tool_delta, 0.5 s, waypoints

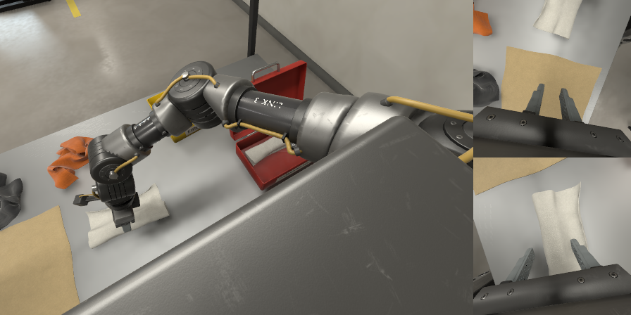R -343 665 161, -30 94 -14, -42 0 91, 71. L -591 568 32, 11 99 8, 51 1 -86, 31. Base. Head -31 61. Camera 741, 0 87 48, 100 0 0

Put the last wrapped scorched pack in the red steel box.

R508500509499502500500 L500500500 B500500500
